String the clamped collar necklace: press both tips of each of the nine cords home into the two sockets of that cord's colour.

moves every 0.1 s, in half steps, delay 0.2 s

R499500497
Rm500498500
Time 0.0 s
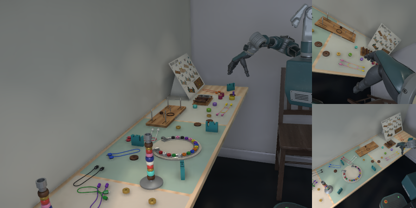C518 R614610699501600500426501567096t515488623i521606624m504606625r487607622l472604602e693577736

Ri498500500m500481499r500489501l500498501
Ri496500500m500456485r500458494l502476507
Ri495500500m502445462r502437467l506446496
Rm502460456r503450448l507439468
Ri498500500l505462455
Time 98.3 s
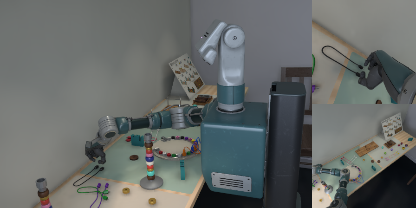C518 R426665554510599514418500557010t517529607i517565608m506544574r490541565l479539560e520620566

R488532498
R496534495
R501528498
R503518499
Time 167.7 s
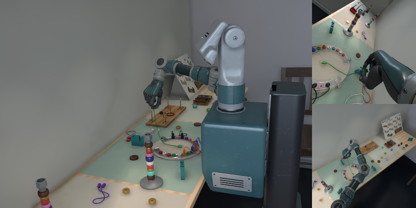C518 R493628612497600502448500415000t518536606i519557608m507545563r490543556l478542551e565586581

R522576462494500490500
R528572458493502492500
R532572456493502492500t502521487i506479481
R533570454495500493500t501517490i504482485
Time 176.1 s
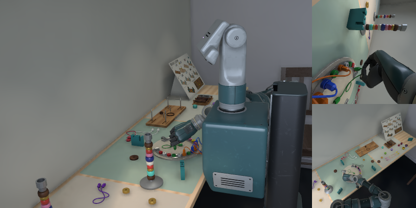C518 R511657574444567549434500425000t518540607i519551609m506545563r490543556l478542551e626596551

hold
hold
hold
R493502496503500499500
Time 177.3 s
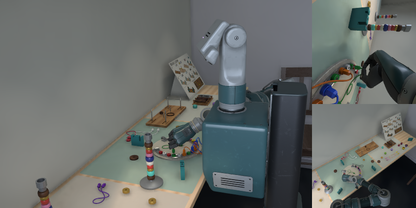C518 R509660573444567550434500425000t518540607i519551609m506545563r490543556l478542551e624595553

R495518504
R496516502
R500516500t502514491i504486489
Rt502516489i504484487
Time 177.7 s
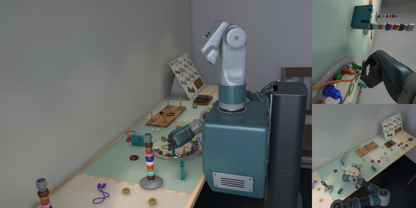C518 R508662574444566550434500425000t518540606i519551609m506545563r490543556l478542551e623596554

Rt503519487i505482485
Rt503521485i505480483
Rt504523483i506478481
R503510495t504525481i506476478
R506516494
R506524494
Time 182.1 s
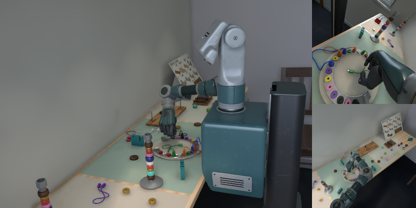C518 R514659599518598495476499403010t517529607i517565608m506543574r490540566l479539560e571594581

R503514502
R502506501
R501500498501500498500
hold
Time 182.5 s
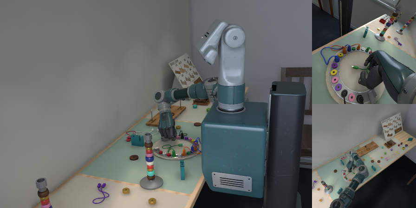C518 R515663602530595494482500402010t517529607i517565608m506543574r490540566l479539560e562596581

hold
hold
R504500493499494502500
R505502487499486502500
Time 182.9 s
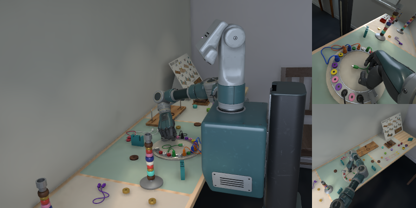C518 R515664602531595495482500402010t517529607i517565608m506543574r490540566l479539560e561596581

R507508483500480500500
R506512481500478500500e493496501
R507520483500482500500
R505522487502488501500
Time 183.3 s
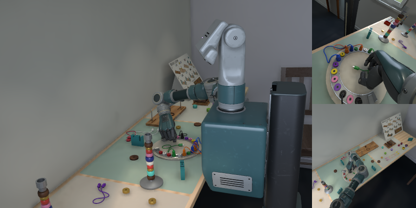C518 R516665600531595497492500400010t517529607i517565608m506543574r490540566l479539560e561596581

R504526493500494500500
R500526496
R499522497500500500500
R499514497
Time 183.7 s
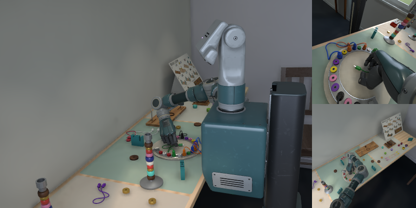C518 R517670598531595500500500400010t517529607i517565608m506543574r490540566l479539560e561596581

R502506497
hold
hold
Rt500502500i500497500
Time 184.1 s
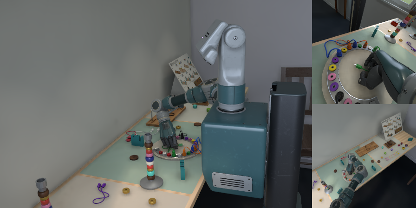C518 R516672598531595500500500400010t517529606i517565608m506543574r490540566l479539560e559597581

Rt500505500i501495500
hold
Ri501495500
R501502498i500495500
Rt500501500i500495500
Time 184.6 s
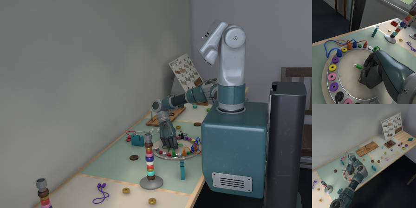C518 R516673598531595500500500400003t518533606i518560608m506543574r490540566l479539560e559597581

Rt499502500i500496500
Rt499503500i500496500
Ri500496501
Rt500503501
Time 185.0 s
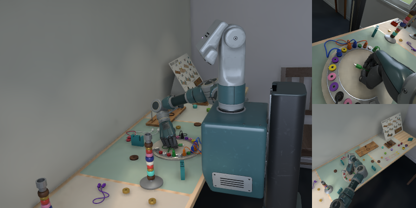C518 R516673598531595500500500400000t518536606i519555607m506543574r490540566l479539560e559597581

Rt500503501i501496500
Rt500504500i501496499
Rt500504500i501495499
R504492498501500503500t500503498i500496497
R504482498502500505500t501514492i502487491m500500497r500500498l500500498
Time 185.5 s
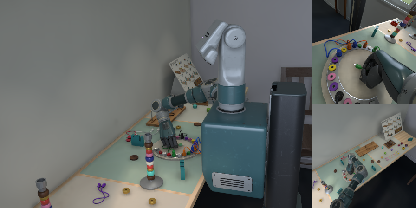C518 R516672598531595500500500400000t518538606i520551608m506543574r490540566l479539560e559597581

R505468496501502510500t503522484i505480482r500500497
R504456493501504514500t502519488i504482486m500500497l501500497
R506450490502508522500t502514492i503487491m500500497r500500497
R508450486502514529500t501512493i502489492m500500497r500500497l501501497
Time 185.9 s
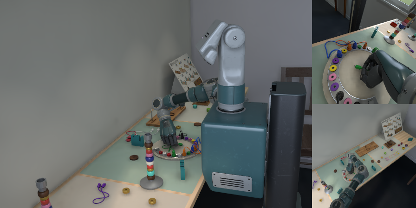C518 R516670598527596500499500400000t518540606i520550607m506544572r490540564l479539558e563596581

R513458482503520536500t502513492i503487491m500500497r500500497
R516466479506526542500m500500497r500500497l500500498
R517476473509532549500t502516490i503485489m500500497r500500497l500500498
R519484470513534551500t503518488i504483487m500500497l500500498
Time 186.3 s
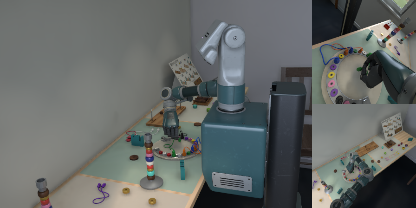C518 R517660596508600500490501401000t518540606i520550608m506544568r490540561l479540555e578593580

R520488468515536550500t503521486i505481484m500500497r500501498l500501498
R520490468518536549500t504523484i505479482l500501498
R520490468523536550500t504525481i506478479m500501498
R522492469525536549500r499501499l500501499e607534400
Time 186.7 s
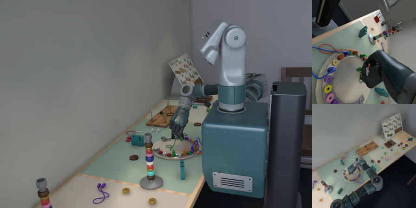C518 R519657591474596510466501406000t518540606i519550608m507544565r491540558l479540553e604592570

R524498465525532542500
R524504461524526534500t504523483i506478481r499501499
R522508462520520525500t503519487i504482485m500501499r500501499l500501499
R520510465514516520500t502515490i503485489m500501498r500501498l500501498
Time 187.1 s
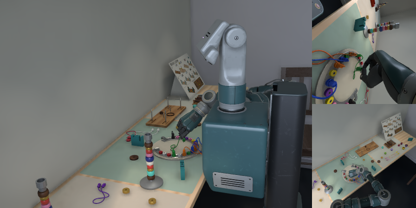C518 R523655585450579535443500418000t518540606i519550608m507545563r490541557l478542551e626596551

R516512472507508511500t502512493i503488492r500501499l500500499
R513512477m499500500r500502499
R506508485500500500500i503488491m500500501r500501500
Rl500500501
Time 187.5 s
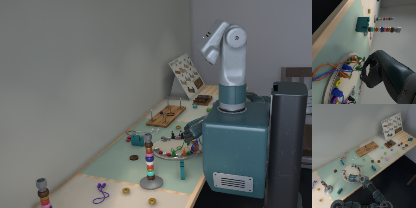C518 R527656579444567549434500425000t518540606i519550608m507546561r490542555l478543550e636601536

hold
R499500497r500500501
hold
hold
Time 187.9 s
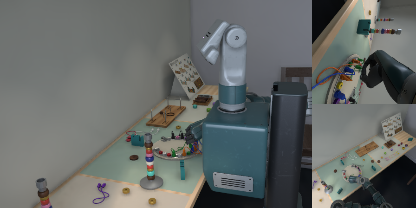C518 R528657577444567549434500425000t518540607i519550608m507546562r490543555l478542550e636601534

hold
hold
R496500500
hold
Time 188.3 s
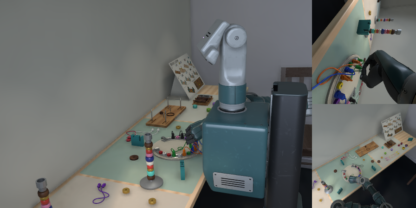C518 R528657577444567549434500425000t518540607i519550608m507546562r490543556l478542551e637601534

hold
R498500499
hold
hold
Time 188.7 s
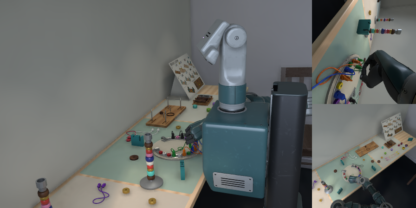C518 R528657577444567549434500425000t518540607i519550608m507546562r490543556l478542551e636601534

R498500499
hold
R495504497
R491508495
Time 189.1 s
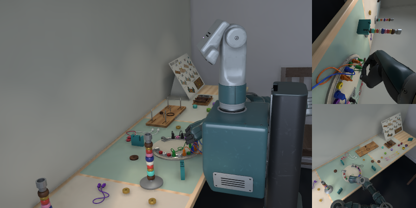C518 R528657577444567549434500425000t518540607i519550608m507546562r490543556l478542551e636601534

R489512496
R492510498
R494508499
R497508498
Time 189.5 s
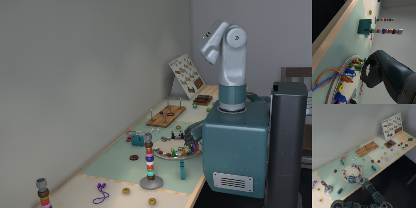C518 R527659577444567549434500425000t518540607i519550608m507546562r490543556l478542551e636601536

R497508498
R498506499
R498508499
R499512497501500498500
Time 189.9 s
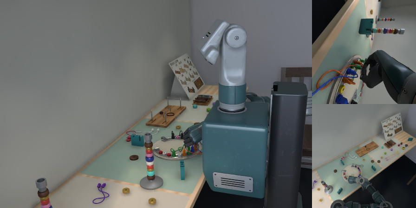C518 R526660577444567549434500425000t518540607i519550608m507546562r490543556l478542551e635602536

R499514497t502514491i503486490
R500516500t503516489i504484488
R501516503t503519488i504482486
Rt503521486i505480484
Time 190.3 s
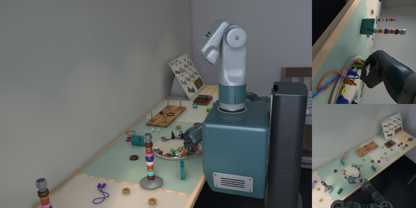C518 R526662576444567549434500425000t518540606i519550608m507546562r490543556l478542551e635602537

Rt504523484i505479482
Rt504524481i506477479
hold
R505514503i506477480
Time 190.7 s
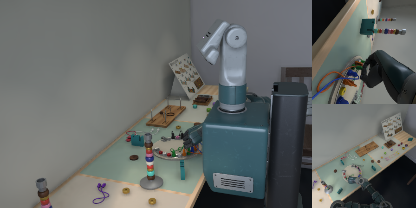C518 R525662576444567549434500425000t518541606i519550608m507546562r490543556l478542551e635603537

R507514504
R507514504
hold
R502516504
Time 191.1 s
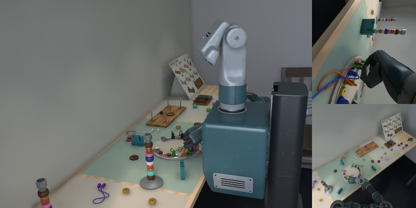C518 R526662576444567549434500425000t518541606i519550607m507546562r490543556l478542551e635603537

hold
Rt504524482
R501512503t504521485i505480484
R499502502t503517489i504483488r500500499
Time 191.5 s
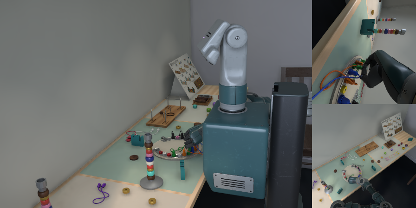C518 R527662577444567549434500425000t518541605i519550607m507546562r490543556l478542551e635603536

R497494501t502513492i503486491
R497488498502500501500t501508495i502490494m500500498r499501498l500501498
R496482495t500504498i501494497
R496480495t500503498i501496497m500499500r499500500l501500500
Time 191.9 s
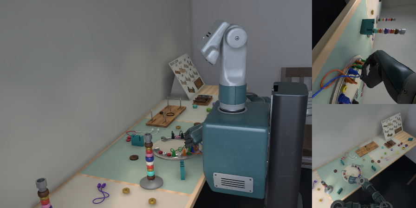C518 R527661577445568549434500425000t518540606i519550608m507546562r490543555l478542551e635602536

R495484497t500503499i501496498m500499503r500499503l501498503
Rm500499505r500498504l501498504
Rm500499505r500499504
Rl501499502
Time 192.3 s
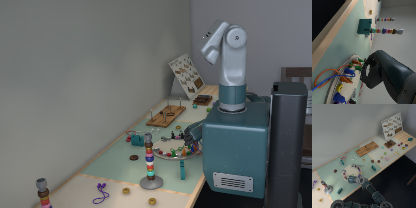C518 R526658577444567549434500425000t517538607i519551608m507545562r489543555l478542550e636601536

Rt500504498m500500502l501499502
Rm500500502r500499501
hold
R499502497t501507496i501493495
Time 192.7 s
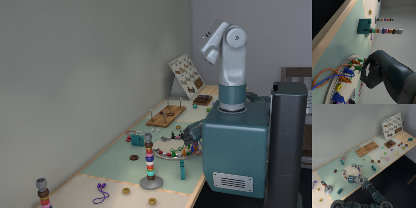C518 R526658577444567549434500425000t517538607i520551609m507544567r490542559l478540554e636601536

R498506495t501511494i502490493m500500499
R498508495t502514491i503487490m500500497r500501498l500501498
R498508496
R498508499i503487491m500500497r500501497l500501498
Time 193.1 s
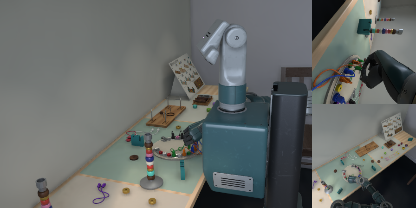C518 R526658576444567549434500425000t517538607i520550608m507544568r490541560l478540555e636601536

R496508500m500501498l500501498
R496508500m500501498r500501498
R494506499
R496508500
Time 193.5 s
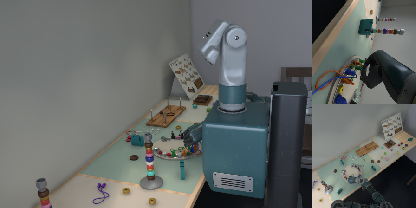C518 R526660576444567549434500425000t517538607i519550608m507544564r490542557l478541552e635602536

R500512500
R502516501
R503514499t502515491i503486490
R502514501t503518489i504484488
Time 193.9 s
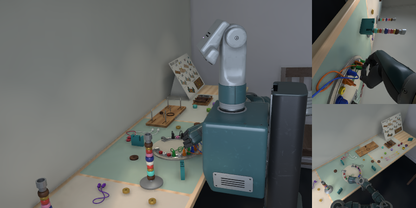C518 R525662576444567549434500425000t517538607i519550608m507545563r490543556l478542551e635602537

R502514501t503520487i504482486
Rt504521486i505481485
Rt504521485i505481484
R503512499t504522485i505480484
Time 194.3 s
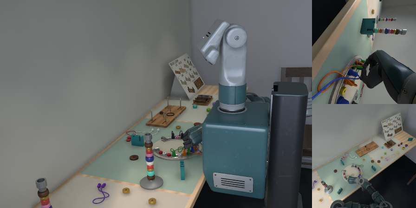C518 R525662577444566549434500425000t517539607i519550608m507545563r490543556l478542551e635603537

Rm500500501r500500501l501500501
Rt504523484i505480483
R507512499i505479483
Rt504523483i505479482
Rt504524483i505478482r500500499
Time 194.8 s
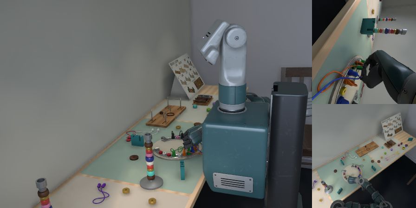C518 R525662577444566549434500425000t517539606i519550608m507545564r490543557l478542552e635603537

Rt504524482i505478481
Rm500500499l500500499
Rt505525481i506477480
R502508497t504522485i505480484
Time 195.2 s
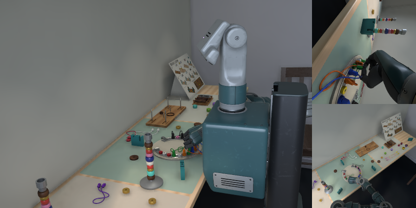C518 R526662577444566549434500425000t517539606i519550608m507545564r490543557l478542552e635603536

R502500497t503518489i504483488r500501499
R501492498t502513492i503487491m500500499
R499486497t502511493i503489492
R496480495t501509495i502491494m500501499r500500499l500500499
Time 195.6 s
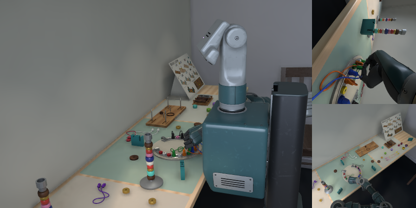C518 R526662576444567549434500425000t517540606i519550608m507545563r490543556l478542551e635603536

R494480494t501504498i501496497m500501499l500501499
R494484494t501503499i501496498m500500502r500499501l501500501e501488503
Rt501504498m500499504r500499503l501499503
Rm500499504r500499504l501498503
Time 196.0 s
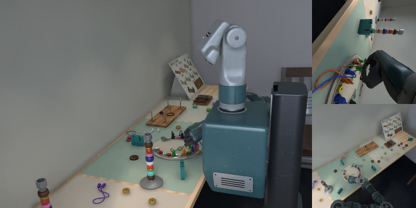C518 R526658576444567549434500425000t517538607i519551608m507546562r490543555l478542550e636601536

Rm500499503r500499503l501499503
Rm500499502
R500498504
R505492516m500500501r500500501
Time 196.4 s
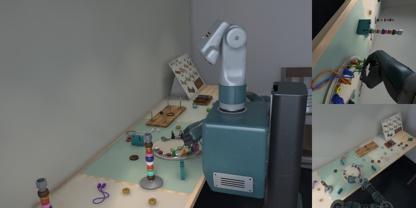C518 R526657576444567549434500425000t517538607i520551608m507544566r490542559l479541553e636600536

R501492523
R489498524
R483508518
R489516507
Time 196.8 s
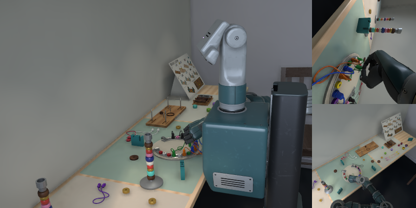C518 R527657579444567549434500425000t517538607i520551608m507544567r490542560l479541555e635601536

R498518496
R503510483
R507504476
R508500474
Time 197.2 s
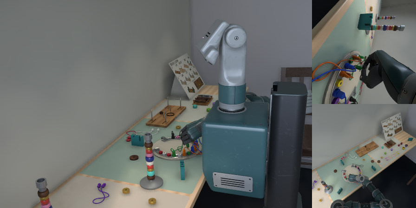C518 R524659581444567549434500425000t517538607i520551608m507544567r490542560l479541555e633602539

R506498481
R503498490
R500500496
hold
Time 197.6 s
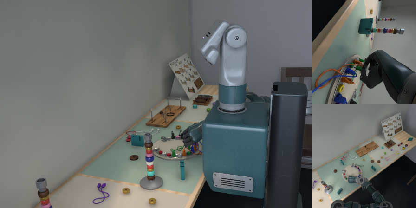C518 R526659577444567549434500425000t517538607i520551608m507544567r490542560l479541555e635601536

hold
hold
hold
R497498498t501507496i501493496m500500501l500499500
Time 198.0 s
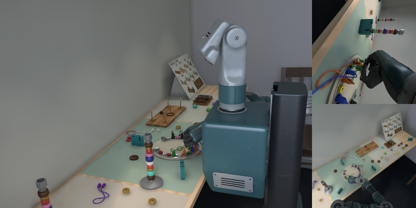C518 R526659576444567549434500425000t517538607i520551608m507544567r490542560l479541555e636601536

Rt502511494i502490493m499500500r500500499
R497502498t502514491i502487490m500500498r500500498l500500498
R497506498m500500497r500501497
R496506500m500500497l500501498
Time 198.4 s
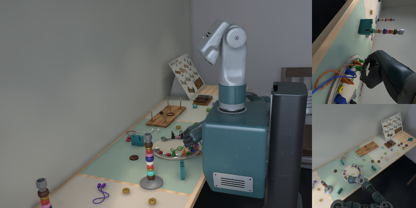C518 R526659576444567549434500425000t517538607i519550608m506544568r490542560l479540555e636601536

R496506500m500501497r499501498l500501498
R496506500r499501498
R496508500l500501499
R500510500
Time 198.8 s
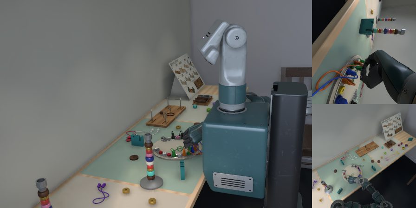C518 R526661576444567549434500425000t517538607i520550608m507545564r490543557l478541552e635602537

R503510499
R503510499
R500508500
hold
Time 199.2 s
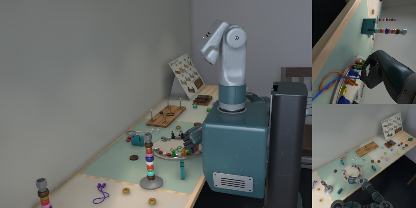C518 R526663577444567549434500425000t517538607i520550608m507545563r490543556l478542551e635603537

hold
R499502497t502517490i503485489
Rt503519488i504483487
Rt503520487i504482486
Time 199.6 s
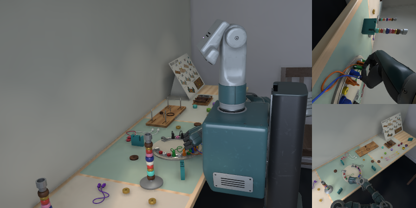C518 R526663577444567549434500425000t517538607i520550608m507545563r490543556l478542551e635603537

R498494499t503518489i504484488
R498484496t502516490i503486489
R498480496t502513493i503488492m500501498r500501499l500500499
R499480497t501508496i501492495m500501497r500501498l500501498
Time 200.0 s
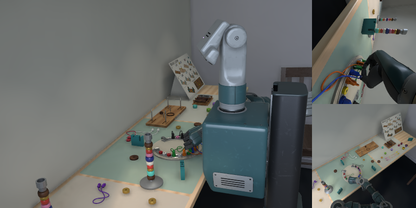C518 R526662577444567549434500425000t517539607i519550608m507545563r490543556l478542551e635602537

R499482497t501503498i501496498
R499484497m500499502r500499501l501499501
Rm500498505r500498503l501498503
R499496497m500499505r500498504l501498504
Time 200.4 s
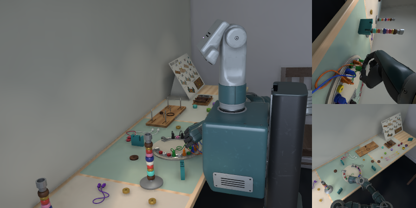C518 R526659576444567549434500425000t518538607i521550609m507546560r490544554l478543549e635601536

Rm500499504r500499503l501499503
Rr500499502
R498500499m500500502r500500502
Rt500506497i500495497l500500501
